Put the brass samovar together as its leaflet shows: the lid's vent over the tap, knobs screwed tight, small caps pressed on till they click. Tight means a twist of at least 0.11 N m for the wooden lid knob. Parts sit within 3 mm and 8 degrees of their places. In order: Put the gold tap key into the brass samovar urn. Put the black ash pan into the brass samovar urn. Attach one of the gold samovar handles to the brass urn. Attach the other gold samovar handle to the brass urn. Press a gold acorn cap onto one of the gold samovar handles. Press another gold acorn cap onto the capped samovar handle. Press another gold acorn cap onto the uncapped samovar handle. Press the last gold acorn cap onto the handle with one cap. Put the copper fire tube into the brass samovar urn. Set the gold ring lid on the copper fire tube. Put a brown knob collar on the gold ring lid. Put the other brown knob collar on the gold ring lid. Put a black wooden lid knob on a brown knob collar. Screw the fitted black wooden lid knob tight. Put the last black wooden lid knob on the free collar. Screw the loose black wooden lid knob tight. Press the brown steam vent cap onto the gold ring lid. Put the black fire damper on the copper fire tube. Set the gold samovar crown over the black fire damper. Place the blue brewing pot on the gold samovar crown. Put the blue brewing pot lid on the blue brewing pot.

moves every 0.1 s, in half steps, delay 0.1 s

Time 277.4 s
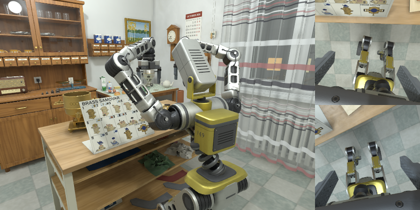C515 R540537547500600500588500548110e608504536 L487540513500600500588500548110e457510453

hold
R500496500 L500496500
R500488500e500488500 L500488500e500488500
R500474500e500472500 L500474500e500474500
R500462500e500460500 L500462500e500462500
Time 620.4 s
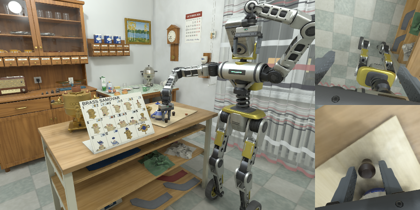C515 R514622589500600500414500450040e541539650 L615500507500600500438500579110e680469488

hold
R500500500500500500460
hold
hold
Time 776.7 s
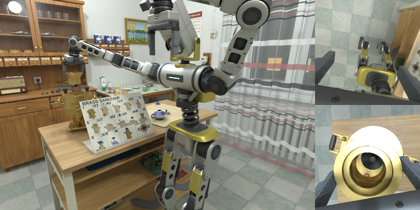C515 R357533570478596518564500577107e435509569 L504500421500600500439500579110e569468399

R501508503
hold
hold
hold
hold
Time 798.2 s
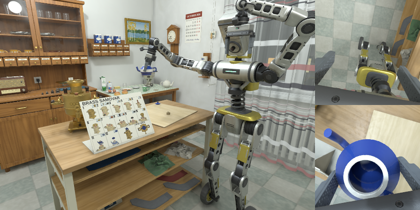C515 R472530612471596505518500598100e534514651 L594500491500600500440500580110e659468469

B564500496
B566499496
B565499495
B561500496
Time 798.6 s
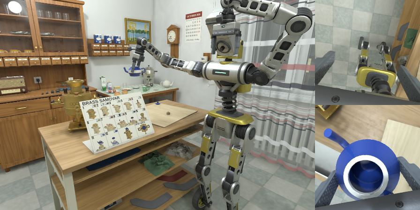C515 R453530599471596506519500598100e518514640 L574500476500600500441500581110e641468456

B554500496
B546500497
B536500497
B524500498
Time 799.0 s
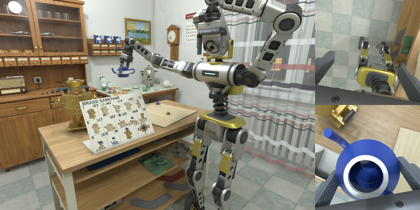C515 R436531587472596506520500598100e500514627 L555500464501600500442500581110e621468442

B511500499
B507500501
B513500502
B527500502
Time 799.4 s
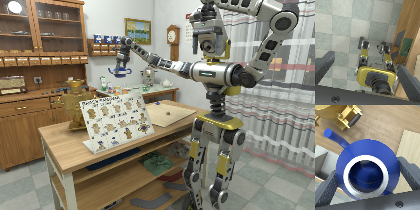C515 R432530585471596506520500598100e494514623 L551499461500600500442500581110e615468437

B540500503
B551500504
B559500505
B564500505
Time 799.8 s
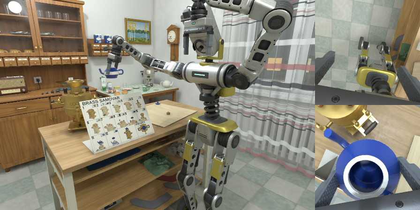C515 R417530572471596506519500598100e481514613 L537500450500600500441500581110e604468429

B566500505
B565501505
B562501505
B556500504
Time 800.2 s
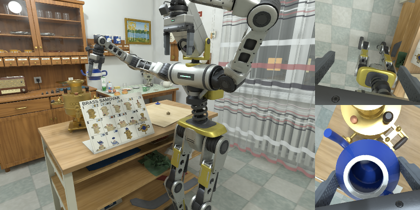C515 R391531551471596505518500598100e452514591 L513500430500600500440500580110e578468409

B548500504
B539500503
B527500502
B514500501
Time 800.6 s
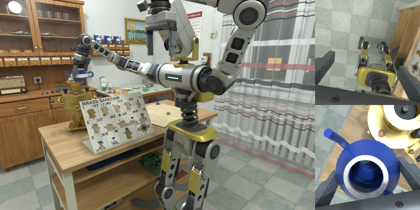C515 R377531539471596505517500599100e440514581 L501500420501600500439500579110e567468400

hold
hold
hold
hold
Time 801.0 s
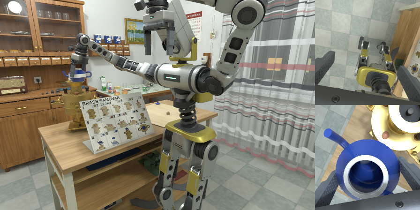C515 R376530538471596505517500599100e437514578 L500499419500600500439500579110e564468398

hold
hold
hold
R491498516
R481500533
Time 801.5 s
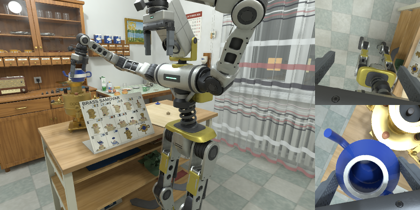C515 R376530538471596505517500599100e437514579 L500500419500600500439500579110e565468398

R468500558
R457500573
R449500587500502500500
R446500594
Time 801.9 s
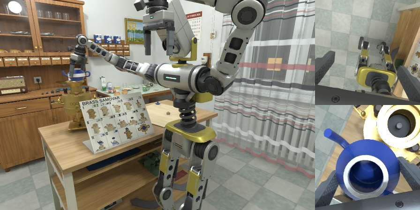C515 R370531549472596505517500599100e438515580 L500500419500600500439500579110e564468398

R448500591
R455500579
R468506554501502503500
R483510530
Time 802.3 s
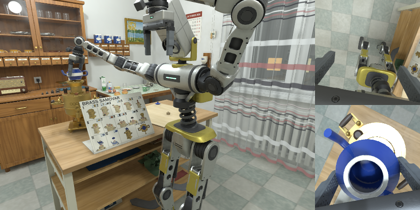C515 R359531568472596505517500598100e436514578 L500500419500600500439500579110e565468398

R493506512
hold
R501498498
hold
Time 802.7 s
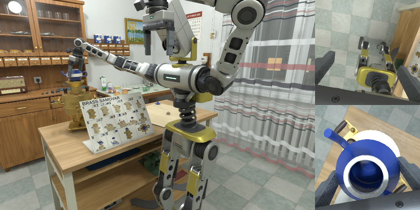C515 R357533572471596505518500598100e436514577 L500500419500600500439500579110e564468398

hold
R499500497500498500500
R499502497
R499504497
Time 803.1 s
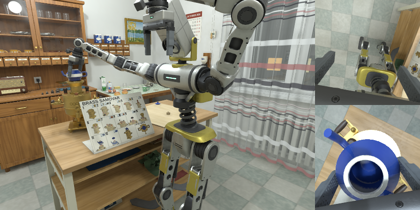C515 R357534572471596505518500598100e436514577 L500500419500600500439500579110e564468398

R501508498
R503510499
R502510501
hold
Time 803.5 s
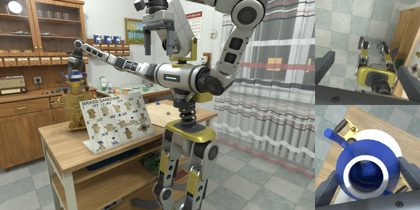C515 R357536572471596505517500598100e436515578 L500500419500600500439500579110e564468398

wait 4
R502498501
hold
hold
hold
R500500500500500500510
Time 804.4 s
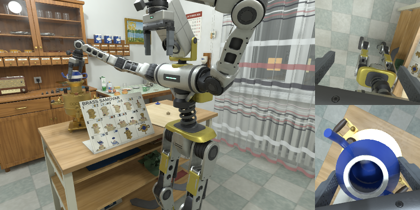C515 R357536572471596505517500598100e437516579 L500500419500600500439500579110e564468398

hold
hold
hold
R500498500
R500484500
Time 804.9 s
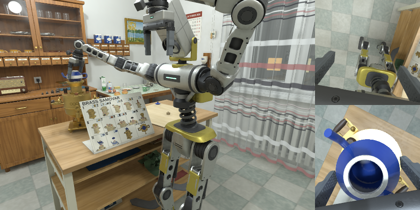C515 R357536572471596505517500598110e437516578 L500500419500600500439500579110e564468398

R501466498
R503444499e492466479
R501430503500504500500e490450472
R505436509501522503500e494462478
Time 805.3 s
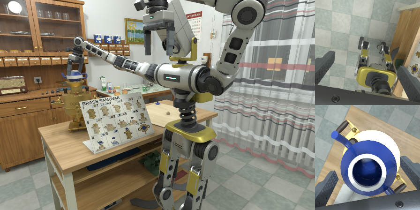C515 R357530572471596505517500598110e435512576 L500500419500600500439500579110e564468398

R507456514502544505500e498478488
R507478518505562509500
R507488518507570509460
R508494517507574509460
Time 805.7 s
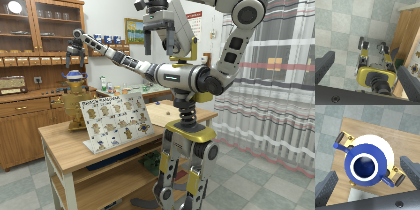C515 R358519574470594515544500590110e435506573 L500500419500600500439500579110e565468398

R508494517507574509460
R511494516508568508460
R511496514507558505465
R509498510506544502500
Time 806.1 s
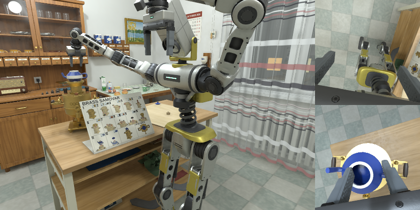C515 R360518578477591534583500555034e433505570 L500500419500600500439500579110e565468398

R506500507504530502500
R503500503502514501500
hold
R499498502500500500500
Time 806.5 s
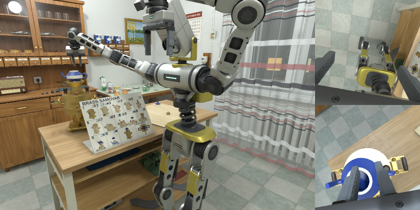C515 R362518579485590541594500534028e432504567 L500500419500600500439500579110e565468398

hold
R500500500
hold
hold
B499500500
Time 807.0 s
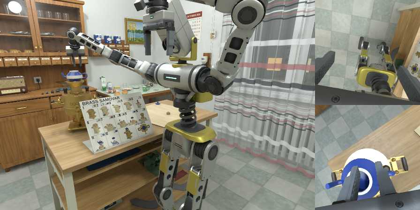C515 R362517580485590541594500534028e432504567 L500500419500600500439500579110e565468398

B494500500
B484500499
B473500499
B462500499
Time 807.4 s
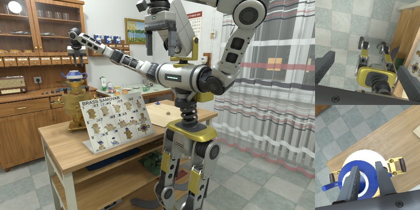C515 R365518582485590541594500534028e434504568 L502500421501600500439500579110e567468399

B453500498
B445500498
B439500498
B434500498
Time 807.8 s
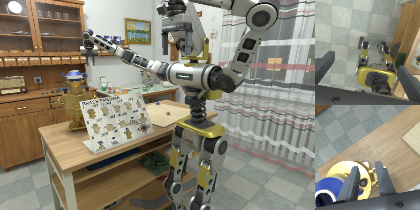C515 R382518596485590541594500533028e449504581 L519500434500600500439500579110e581468411

B432500497
B432500497
B434500498
B437501498
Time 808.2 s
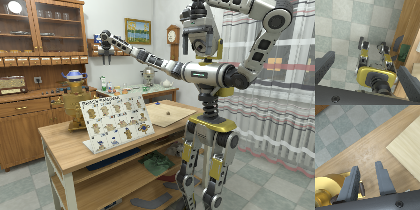C515 R406517615486590541595500533028e472504599 L541500453500600500440500580110e603468428

B442501498
B449500498
B458500498
B467500499
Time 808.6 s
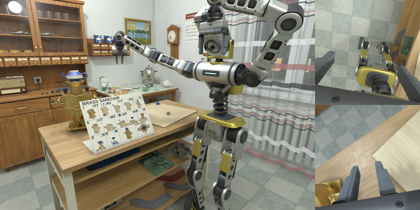C515 R425517630486590541595500532028e493504614 L561499467500600500440500580110e623468443

B478500499
B489500500
B494500500
B489500501
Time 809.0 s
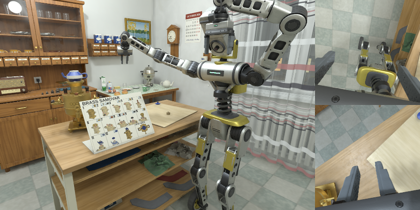C515 R432518636486590541595500532028e502504621 L567500472500600500440500580110e631468449

B477500501
B465500501
B455500502
B447500502
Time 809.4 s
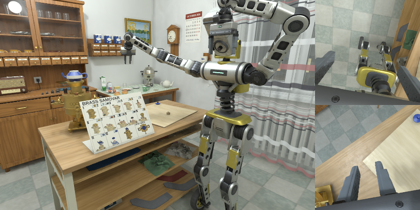C515 R440517641486590541595500532028e508504626 L575500478500600500440500580110e638468454

B440500503
B435500503
B432499503
B432499503
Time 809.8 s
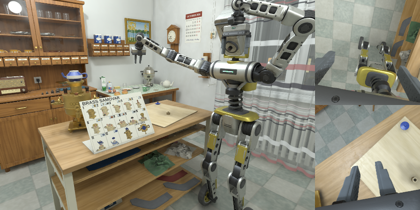C515 R460517655485590541594500533028e527504640 L597500493500600500440500580110e658468469

B433500503
B436500503
B441500503
B448500503
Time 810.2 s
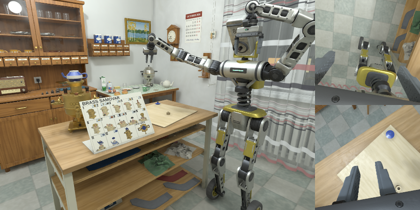C515 R482517671485590541594500534028e549504656 L620500510500600500439500579110e682468487

B456500502
B465500501
B476500501
B487500501
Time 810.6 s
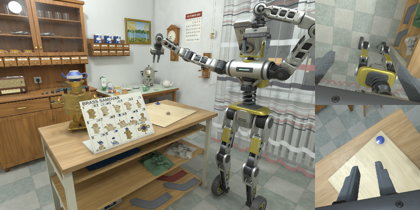C515 R496517682485590541594501534028e566504669 L635499522500600500438500579110e700468501

hold
hold
hold
hold
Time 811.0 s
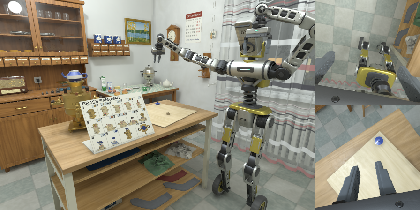C515 R496518682485590541594500534028e567504669 L635500522500600500438500579110e700468501

hold
hold
hold
R502518505
R504538511
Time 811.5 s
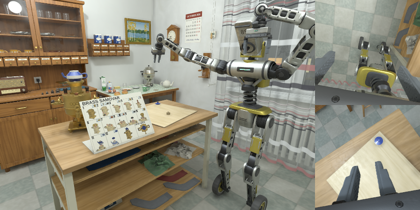C515 R496518682485590541594500534028e567504669 L635500522500600500438500579110e700468501

R506564516
R506582520
R508598523
R509606526
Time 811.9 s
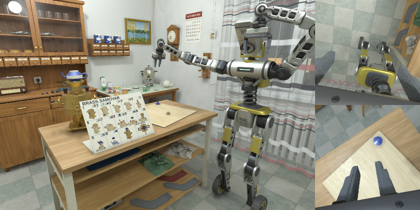C515 R498532686485590541594500534028e570515680 L636500522500600500438500579110e700468501

R510608526
R507610525
R499610517
R491610511
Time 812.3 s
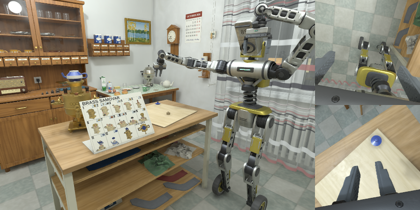C515 R499553690485590541594500534028e575522686 L636500522500600500438500579110e700468501

R490612509
R493612512
R498610519
R506608522
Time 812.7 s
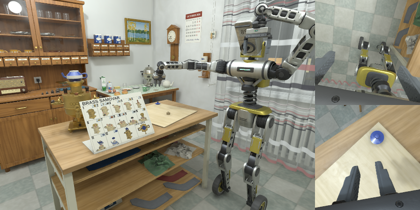C515 R498577693485590541594500534028e576526687 L636500522500600500438500579110e700468501

R514606528
R521602533
R527590538
R530574537
